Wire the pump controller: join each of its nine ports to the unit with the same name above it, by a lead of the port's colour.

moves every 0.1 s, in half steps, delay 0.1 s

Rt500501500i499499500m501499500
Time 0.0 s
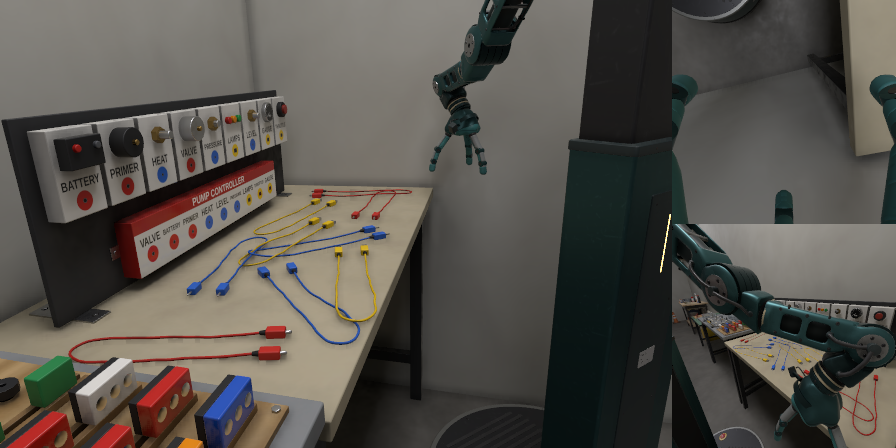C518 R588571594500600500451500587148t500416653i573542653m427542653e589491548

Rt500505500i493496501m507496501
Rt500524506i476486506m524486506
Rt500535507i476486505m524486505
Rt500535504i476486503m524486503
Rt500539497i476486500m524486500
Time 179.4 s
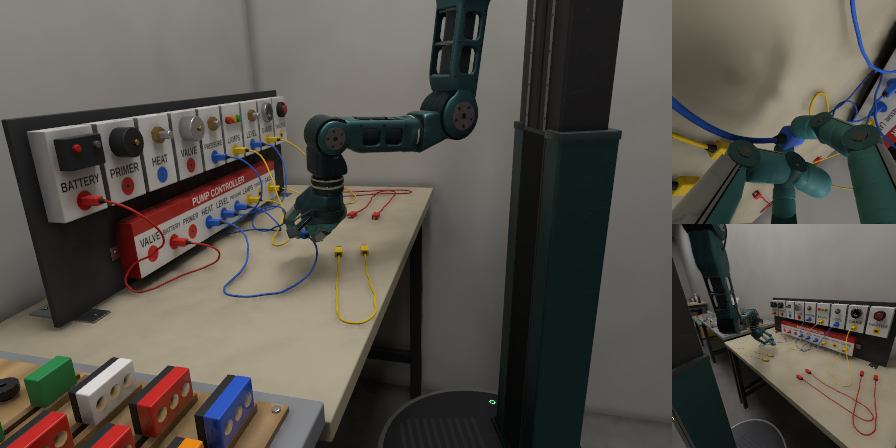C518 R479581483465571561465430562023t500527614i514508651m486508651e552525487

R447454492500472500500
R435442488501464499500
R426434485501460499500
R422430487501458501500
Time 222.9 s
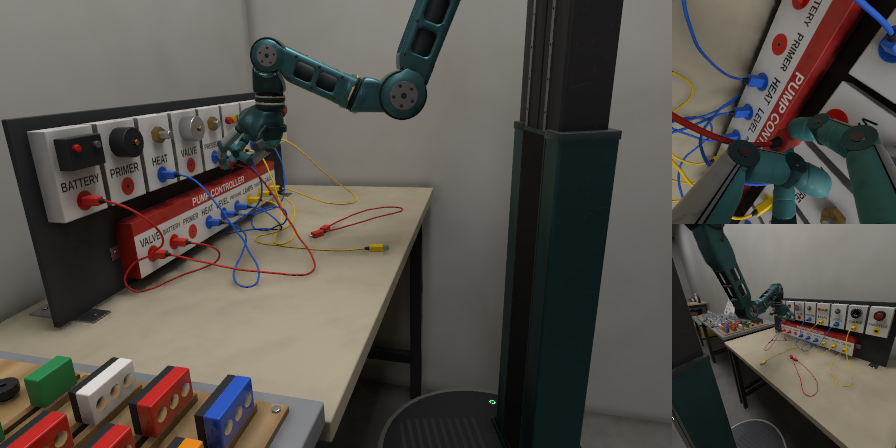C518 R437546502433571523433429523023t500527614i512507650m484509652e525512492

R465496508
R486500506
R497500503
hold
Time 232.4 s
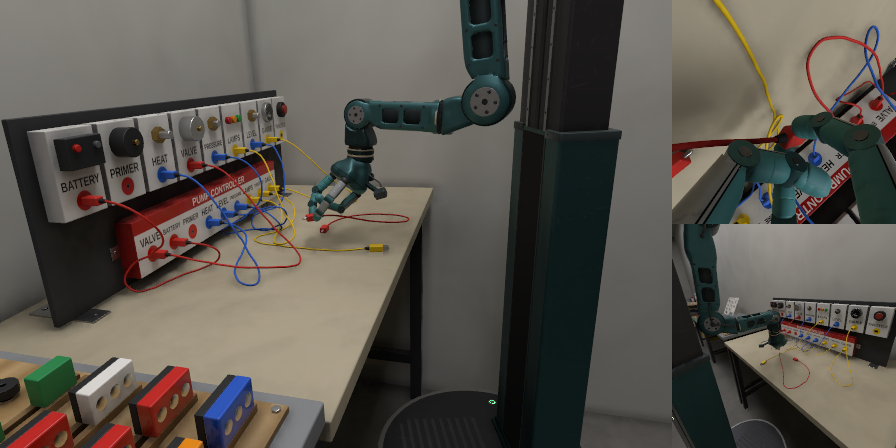C518 R485577500432571484431430482023t500527614i514508651m487508651e575518486

R460498411497556503500
R439504418497554503500
R417510430497550500500
R401510451499542499500
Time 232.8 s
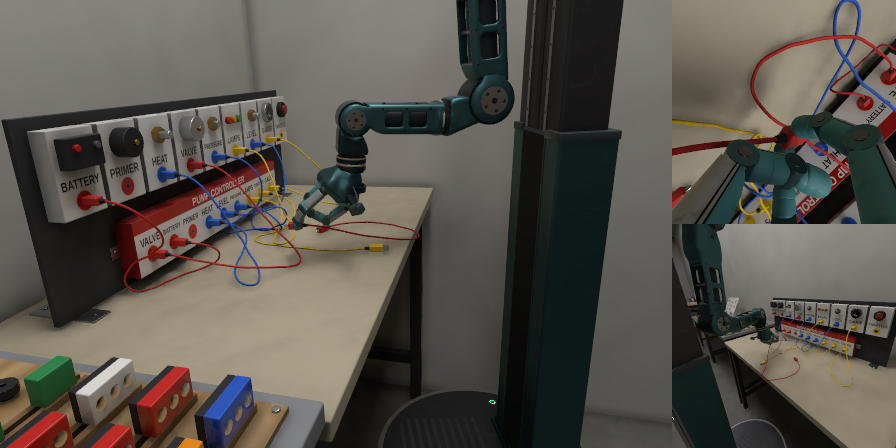C518 R473578484430571511430429511023t500527614i514508651m487508651e566519492

R393508479500528500500
R393508506499516501500
R402506523
R412504527
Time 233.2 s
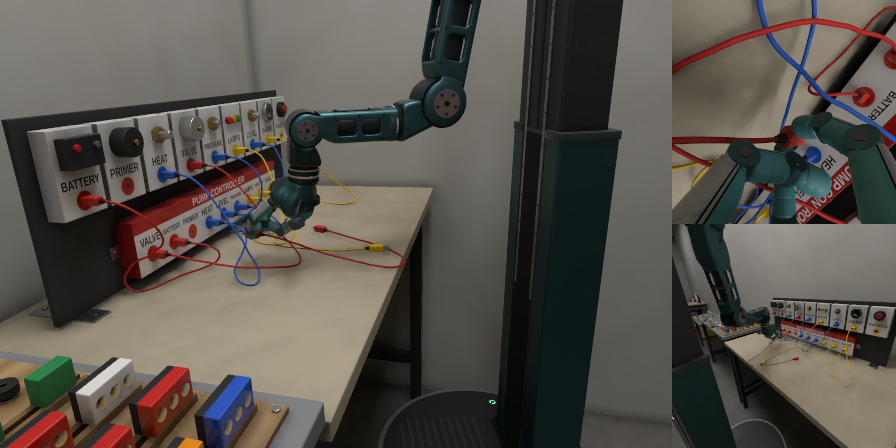C518 R451580484432570521433429521023t500527614i514508651m487508651e543518488

R420502526
R433502525
R444502524
R455502524
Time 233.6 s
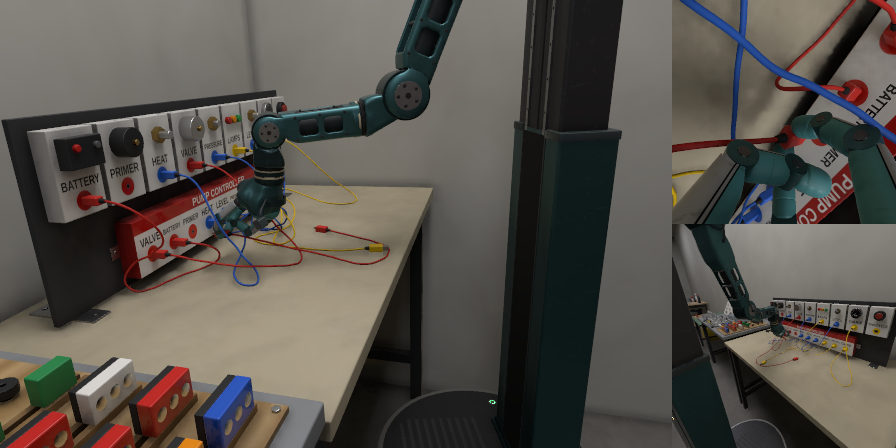C518 R436580489432570521433429521023t500527614i514508651m487508651e528513488

R468502525
R478502523
R486500517
R493500510
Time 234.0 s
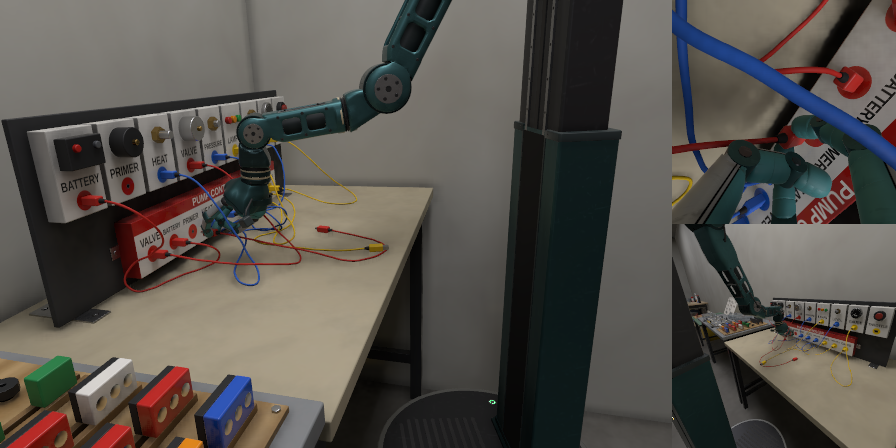C518 R431581494432571521433429521023t500527614i514508651m487508651e522510489

hold
hold
hold
R496500502501500499500
R490500502
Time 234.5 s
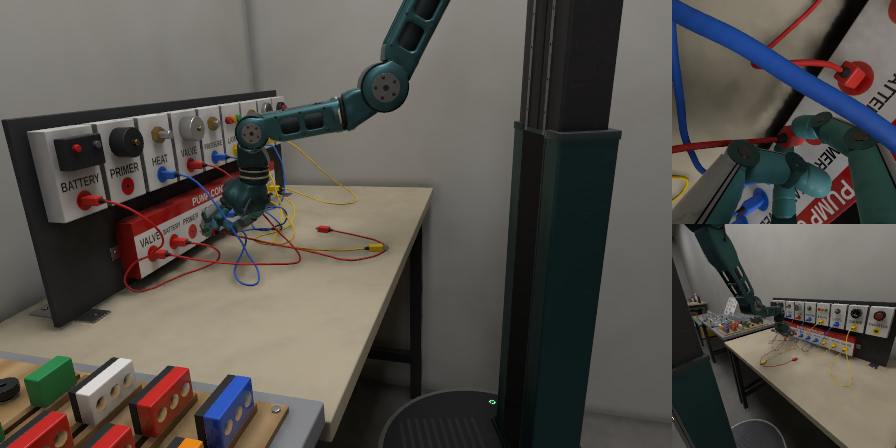C518 R430581494432571521433429521023t500527614i514508651m487508651e521510489

R486500503
R485500505
R485500505
R485500505
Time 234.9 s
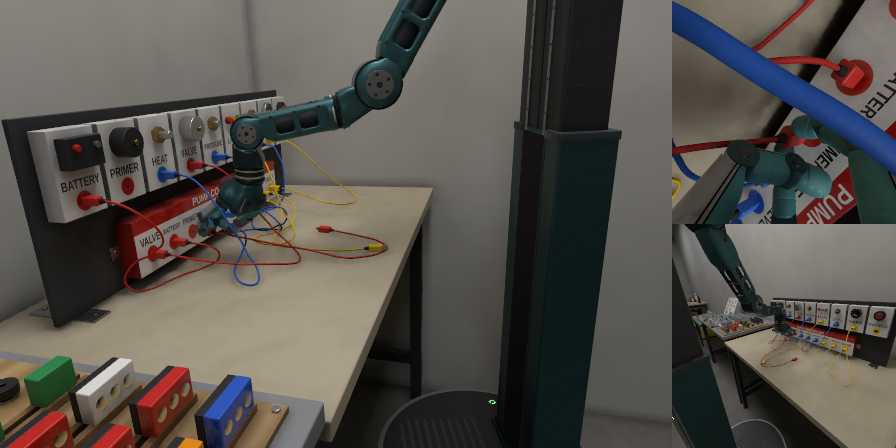C518 R427581495433571521432429521023t500527614i514508651m487508651e517508489

R486500503
R492500503
R493498502
hold
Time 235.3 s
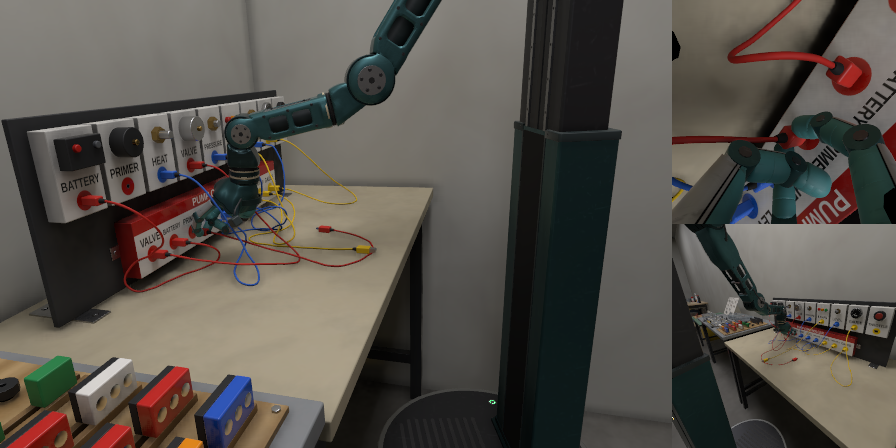C518 R426581496433571521432429521023t500527614i514508651m487508650e515506489

hold
hold
R485500505
R475500509
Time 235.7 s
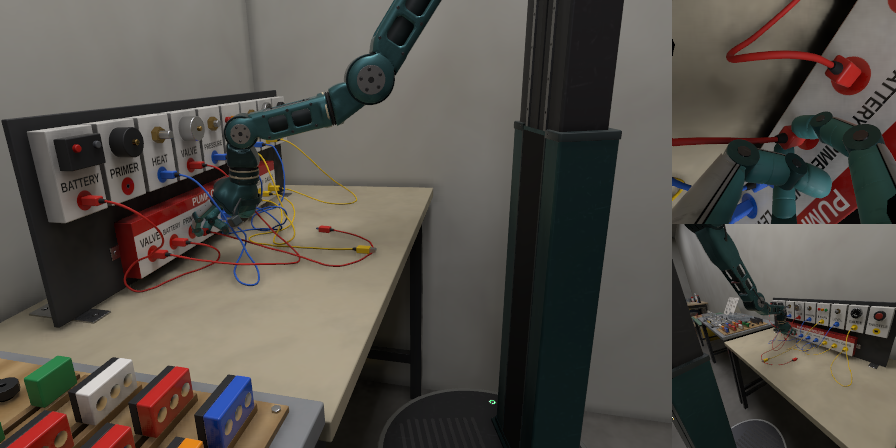C518 R425581496433571521432430521023t500527614i514508651m487508650e514506489

R468500511
R465498511
R472498509
hold
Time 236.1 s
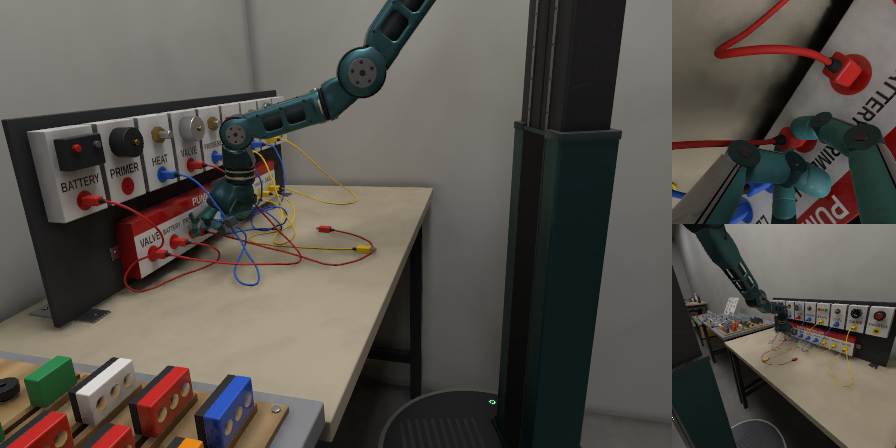C518 R423581497433572521432430521022t500527614i514508650m487508650e509503490

hold
R482498505
R490498502
R497498500
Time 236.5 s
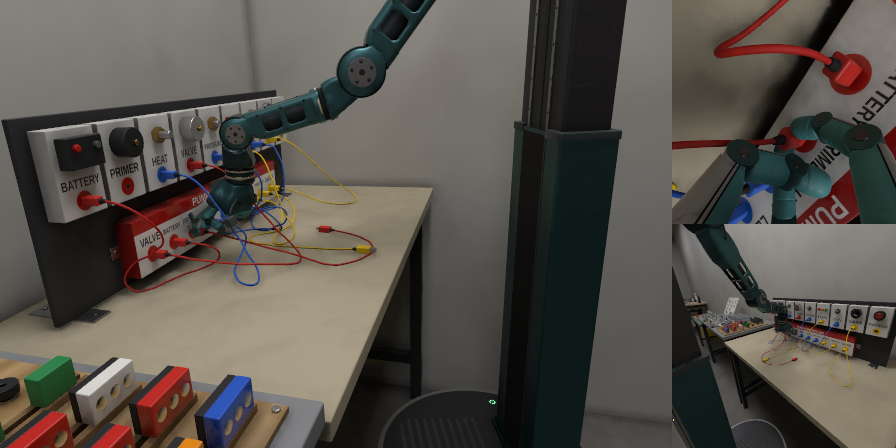C518 R423581497433571521432430521022t500527614i514508650m487508650e511504490

R504498498
R504498498
R504498498
hold
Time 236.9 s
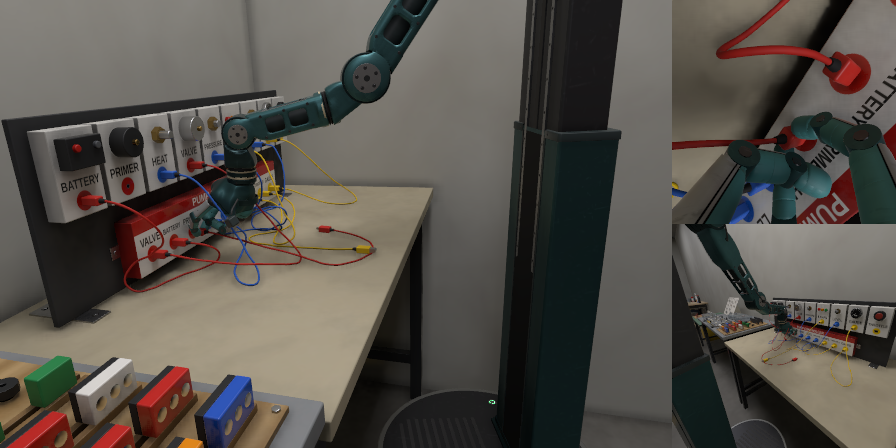C518 R424581496433571521432429521023t500527614i514508650m486508650e513506490

R503498500
Ri499500498m501499498
Ri510506499m490506499
Ri509505498m491505498
Ri510506498m490506498
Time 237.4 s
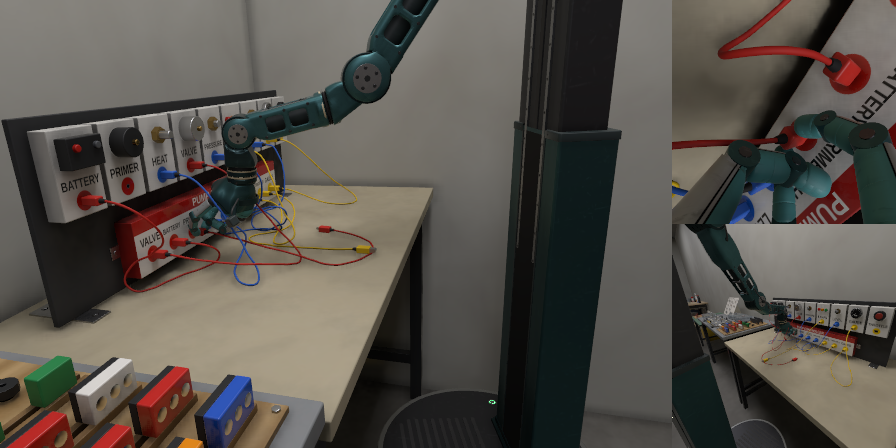C518 R424581496433571521432429521033t500527614i520512649m480512649e513506490

Ri503502501m497502501
Ri499499503m501499503
Ri496498503
Rm503498502
